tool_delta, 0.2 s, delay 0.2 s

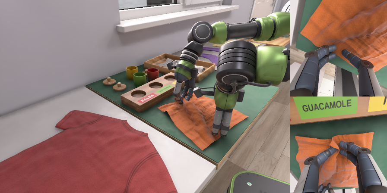R 134 366 613, 1 100 1, 71 -1 70, 7, tips 0 -15 145, 12 10 146, -12 9 146. L 209 365 436, 0 100 -1, 34 1 94, 13, tips 0 16 146, 12 -14 147, -12 -14 146. Base. Camera 1173, -1 50 87, 100 3 0

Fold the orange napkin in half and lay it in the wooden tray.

R499504502500500500493t500514494i500491496m500490496 L505497502501500500489t500494500i500505500m500505500 B500500500
